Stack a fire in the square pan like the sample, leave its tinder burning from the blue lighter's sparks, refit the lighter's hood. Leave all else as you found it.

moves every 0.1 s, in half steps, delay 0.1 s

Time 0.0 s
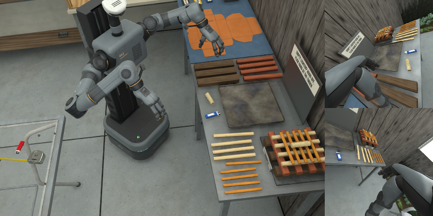C551 R465766470500600501577501436096t517487622i529606624m506607625r482607621e371768480 L541765566500600500423500563096t517513622i529394623m506393625r482393621e524763661

hold
R500496500 L500496500
R500488500e500488500 L500488500e500488500
R500478500e498476501 L500476500e500476500
R498466501e500466500 L500466500e500466500
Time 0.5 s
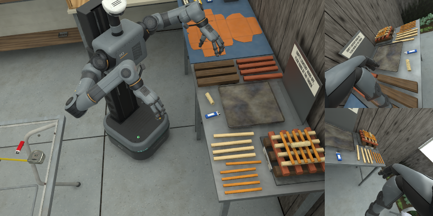C551 R466763470500600501577501436096t517487622i529606624m506607625r482607621e371766480 L541762566500600500423500563096t517513622i529394623m506393625r482393621e524761661

R498456501e502460499 L498456501e501460497
R500446500e504452498 L500448500e501454497
R500450500e504452498 L500450500e501454497
R500454500e502454499 L500452500e500454500
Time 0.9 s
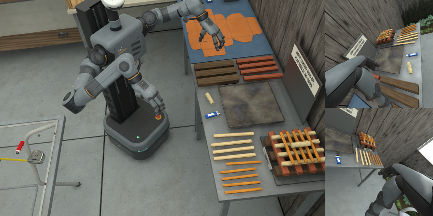C551 R466754470500600501577501436096t517487622i529606624m506607625r482607621e372759480 L541753566500600500423500563096t517513622i529394623m506393625r482393621e524754660

R500456500e500456500 L500456500e500456500
R500456500e500458500 L500458500e500458500
R500460500e500460500 L498462501e501460502
R500460500e498458501 L498460501e499458503
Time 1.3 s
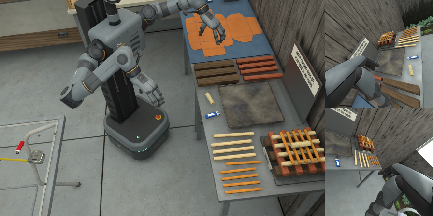C551 R466743470500600501577501436096t517487622i529606624m506607625r482607621e372747480 L541743566500600500423500563096t517513622i529394623m506393625r482393621e524742660

R500462500e500462500 L500460500e500462500
R498462501e502466499 L501462502e502466499
R500460500e500462500 L500462500e500462500
R500462500e498460501 L500464500e500462500
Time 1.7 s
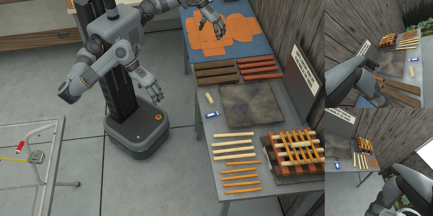C551 R466735470500600501577501436096t517487622i529606624m506607625r482607621e372739480 L541734566500600500423500563096t517513622i529394623m506393625r482393621e524734660

R500462500e498462501 L500462500e500462500
R500466500e500466500 L500464500e500464500
R500468500e500468500 L500466500e500466500
R500468500e500468500 L500468500e500466500
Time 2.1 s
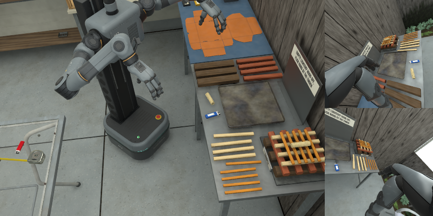C551 R466728470500600501577501436096t517487622i529606624m506607625r482607621e372733480 L541727566500600500423500563096t517513622i529394623m506393625r482393621e524728660

R500462500e500462500 L500464500e501462502
R498460501e498458501 L498462501e499458503
R498466501e494460501 L498466501e498460505
R500478500e494472501 L500478500e499472503
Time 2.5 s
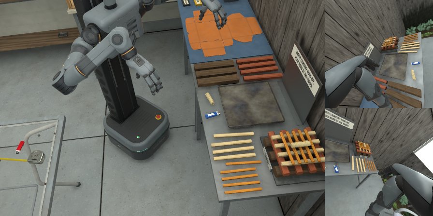C551 R465720470500600501577501436096t517487622i529606624m506607625r482607621e372725480 L540720566500600500423500563096t517513622i529394623m506393625r482393621e524719660

R500490500 L500490500e499486503
hold
hold
hold
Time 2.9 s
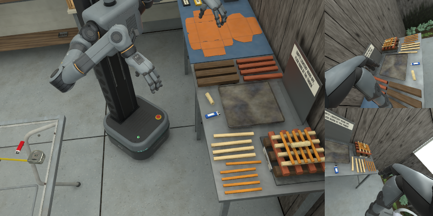C551 R466718470500600501577501436096t517487622i529606624m506607625r482607621e371721480 L541718566500600500423500563096t517513622i529394623m506393625r482393621e524716661

hold
hold
L500498500 B502500496
B507500488
R502500499 B513500477
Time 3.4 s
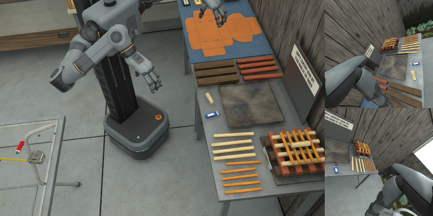C551 R465718469500600501577501436096t517487622i529606624m506607625r482607621e371721480 L541717566500600500423500564096t517513622i529394623m506393625r482393621e524716661

R502502495 B518499466
L503502492 B523499457
R497502495 L499500494 B528499449
B533498443
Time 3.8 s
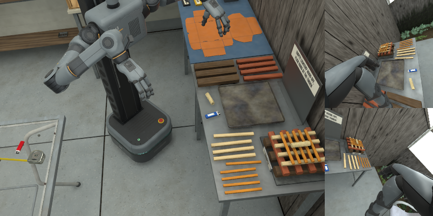C551 R454718456500600501568501427096t517487622i529606624m506607625r482607621e362721479 L542718541500600500432500573096t517513622i529394623m506393625r482393621e538716637

L499500498 B537498435
L500500496 B540497429
R498502496 B542497425
B543497422
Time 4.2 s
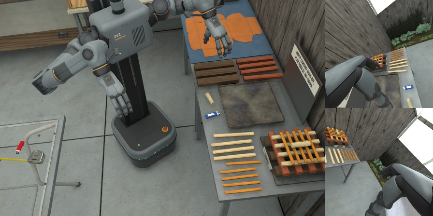C551 R436718439500600501553501415096t517487622i529606623m506607625r482607621e352721478 L538718507500600500446500584096t517513622i529394623m506393625r482393621e550716608

B545496421
B546496420
B545496421
L497500499 B544497424
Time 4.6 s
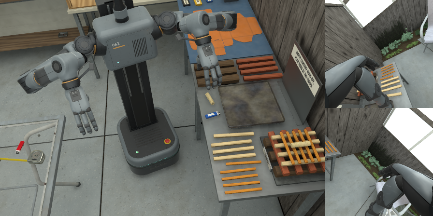C551 R404718420500600501529501404096t517487622i529606623m506607625r482607621e331721482 L520718458500600500471500596096t517513622i529394623m506393625r482393621e559716546

B542497426
B540497430
B536497435
L499498503 B533498443
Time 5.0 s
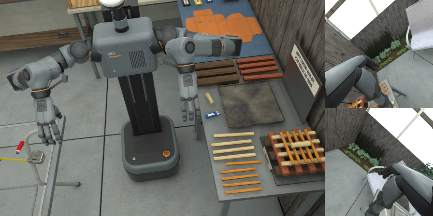C551 R379718412500600501510501400096t517487622i529606623m506607625r482607621e321721486 L500718428500600500490500599096t517513622i529394623m506393625r482393621e556716511

B529498452
B524498460
R503498503 B518499467
R503498503 L503498505 B513499477
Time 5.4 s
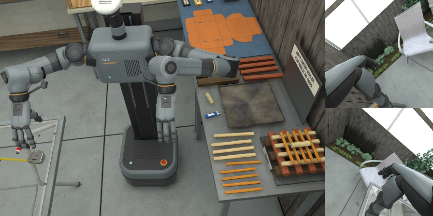C551 R359719409501600501495501400096t517487622i529606623m506607625r482607621e312721491 L482718407500600500504500600096t517513622i529394623m506393625r482393621e548716480

B507499487
R503496503 L504498505
B501499503
B502499510
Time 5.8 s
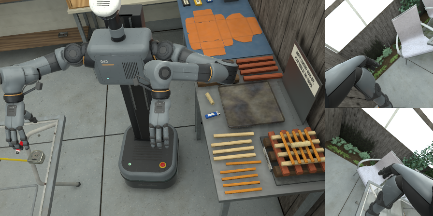C551 R356718409501600501493501400096t517487622i529606623m506607625r482607621e310721492 L478718404500600500507500600096t517513622i529394623m506393625r482393621e545716472

B502499519
B503499527
R504500498 L504500500 B504499534
L505500502 B505499541
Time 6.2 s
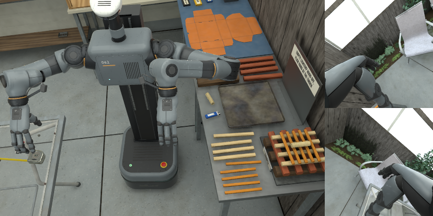C551 R364718404501600501498501400096t517487622i529606623m506607625r482607621e312721486 L486717405500600500501500600096t517513622i529394623m506393625r482393621e549716476

B506499548
R502500499 B507499553
B508499559
R502500499 B509500566
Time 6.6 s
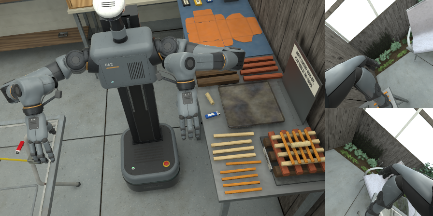C551 R384718393500600501512501401096t517487622i529606623m506607625r482607621e320721468 L504717412500600500487500599096t517513622i529394623m506393625r482393621e556716490

L503500501 B509500571
B509500576
B510500579
R501498502 B511500583
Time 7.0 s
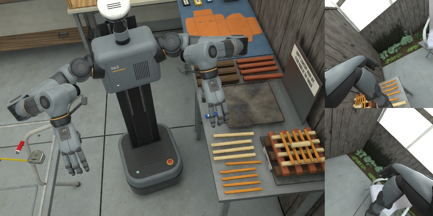C551 R414718382500600501532501405096t517487622i529606623m506607625r482607621e337721443 L529718425500600500467500595096t517513622i529394623m506393625r482393621e563716512

B511500586
B511500589
B512500590
B512500591
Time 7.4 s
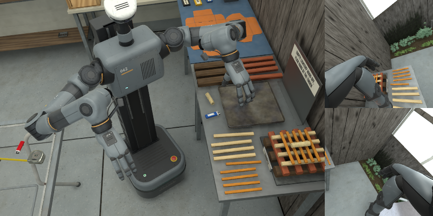C551 R453718378500600501554501416096t517487622i529606623m506607625r482607621e362721419 L553718447500600500446500584096t517513622i529394623m506393625r482393621e566716539

B512500592
B512500592
L499498503 B512500590
B512500588
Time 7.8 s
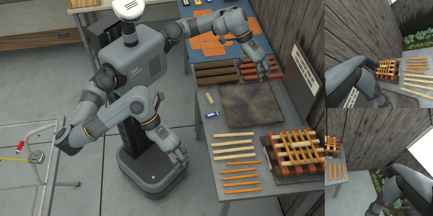C551 R493718383500600501573501432096t517487622i529606623m506607625r482607621e395721400 L573718476500600500426500567096t517513622i529394623m506393625r482393621e562716568

B511500586
B511500584
B510500580
B510500576
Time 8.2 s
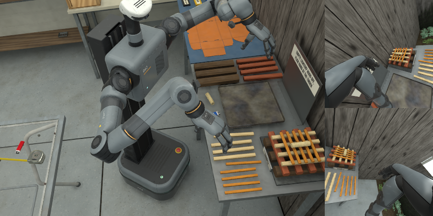C551 R529718398499600501587501451096t517487622i529606623m506607625r482607621e430721391 L584717507500600500412500548096t517513622i529394623m506393625r482393621e552715594

B510500571
L499500498 B509500565
B508500560
R497500499 B507500554
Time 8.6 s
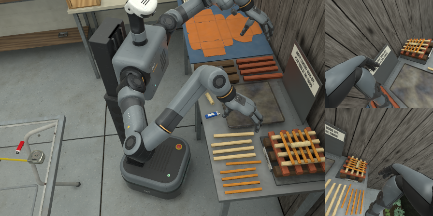C551 R555718416499600501595501469096t517487622i529606623m506607625r482607621e460721390 L588718533500600500405500530096t517513622i529394623m506393625r482393621e538716613

B507500547
B506499539
B505499532
R498500496 B504499525
